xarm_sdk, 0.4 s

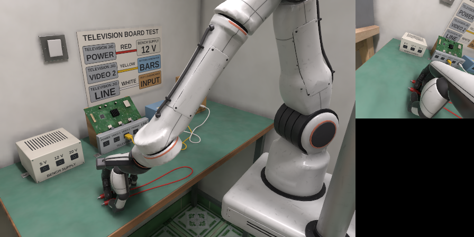R 436 353 2, 11 24 -97, 94 -34 2, 2, tips 24 50 155, 25 84 156, 9 61 105, -14 57 94, -30 55 85. Base. Camera -51 656 508, 57 -71 -41, -78 -63 0
arm.set_servo_cartesian([436.2, 353.5, 2.3, 178.9, -15.2, 70.3])
arm.set_gripper_position(11)
arm.move_thumb(24.1, 49.9, 154.8)
arm.move_index(25.4, 84.5, 156.0)
arm.move_middle(8.8, 61.4, 105.4)
arm.move_ring(-14.1, 56.8, 93.9)
arm.move_little(-30.0, 55.5, 84.7)
base.move(0.0, 0.0, 0.0)

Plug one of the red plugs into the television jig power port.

arm.set_servo_cartesian([437.3, 353.0, 0.6, 179.8, -15.1, 70.1])
arm.set_gripper_position(0)
arm.move_thumb(24.2, 53.7, 154.8)
arm.move_index(25.5, 77.6, 156.7)
arm.move_middle(8.7, 61.5, 105.7)
arm.move_little(-29.7, 55.5, 84.9)
base.move(-0.1, -0.2, 0.0)
